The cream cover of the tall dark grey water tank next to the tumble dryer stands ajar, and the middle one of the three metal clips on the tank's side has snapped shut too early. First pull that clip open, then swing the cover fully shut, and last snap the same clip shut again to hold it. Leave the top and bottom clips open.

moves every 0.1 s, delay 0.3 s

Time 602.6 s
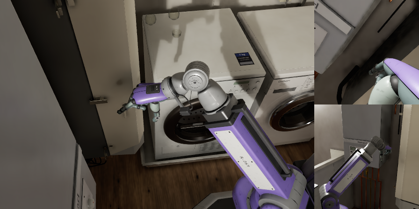C552 R487665373470595498405470499065t515490622i516604618m507536587r491531578l481532571e544643368

hold
hold
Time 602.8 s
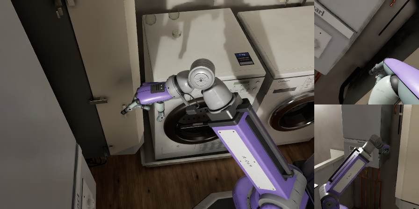C552 R489663372470595497405470498065t515490622i516604618m507536587r491531578l481532571e545642368

hold
hold
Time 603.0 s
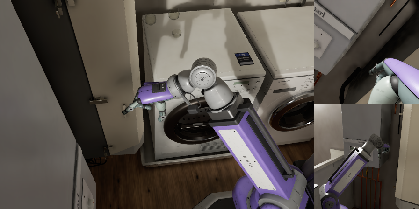C552 R489663372470595497404470498065t515490622i516604618m507536587r491531578l481532571e545642368

hold
hold
